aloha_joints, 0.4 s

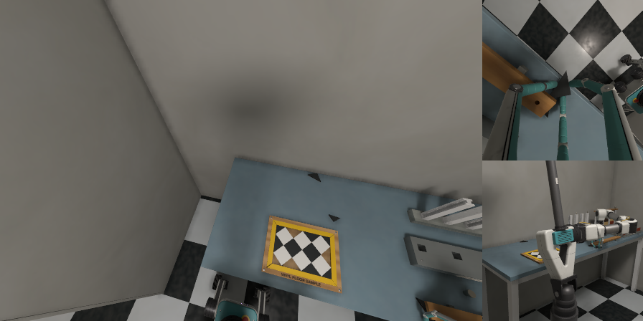R joints 96 119 -77 92 -86 94 51, 280 -686 14, 0 0 -100, -22 98 0, 30, tips 0 -19 200, 18 11 199, -20 12 200. Torso joints 161. Base. Camera 275 5 861, 54 13 -83, 23 -97 -1
[1.673, 2.069, -1.340, 1.605, -1.497, 1.649, 0.898, 0.17, 0.000, -0.019, 0.200, 0.018, 0.011, 0.199, -0.020, 0.012, 0.200, 0.161, 0.000, 0.000, 0.000]

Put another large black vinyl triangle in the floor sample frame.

[1.651, 2.054, -1.327, 1.646, -1.483, 1.642, 1.307, 0.09, 0.000, -0.015, 0.199, 0.016, 0.010, 0.199, -0.015, 0.008, 0.198, 0.162, 0.000, 0.000, 0.000]
